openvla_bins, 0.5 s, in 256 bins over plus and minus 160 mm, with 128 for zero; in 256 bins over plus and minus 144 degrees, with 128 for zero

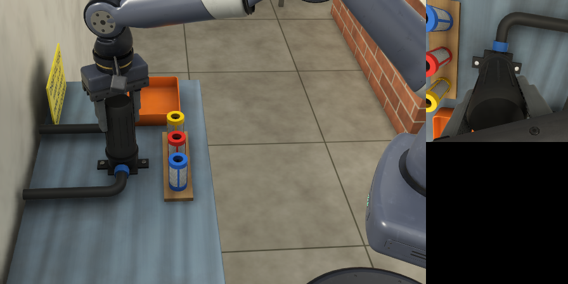R -179 -44 1002, -5 76 65, -86 30 -41, 54. Camera 1569, 4 -76 -65

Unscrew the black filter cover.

127 128 128 131 88 93 104
